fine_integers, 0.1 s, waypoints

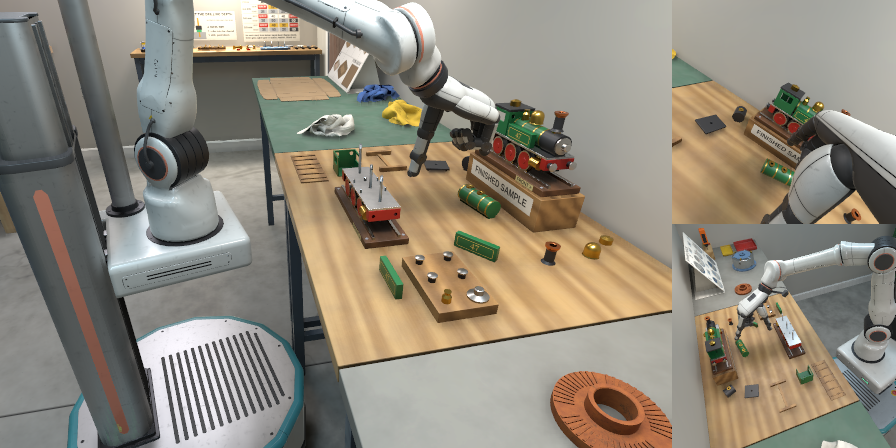R 553 -303 966, 16 16 -98, 98 -10 14, 99, tips 21 -15 175, 21 148 176, 9 62 106, -14 57 94, -30 56 85. Base. Camera -11 -928 1260, 39 78 -48, 90 -44 1
55289,-30323,96571,-22954,-21010,-3471,9911,2108,-1505,17535,2147,14835,17625,851,6236,10619,-1382,5721,9367,-2995,5569,8453,0,0,0

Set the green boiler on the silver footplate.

55758,-30436,96322,-22950,-21009,-3468,9050,2109,-619,17633,2147,14341,17773,858,6201,10663,-1387,5727,9291,-3043,5577,8486,-60,19,0
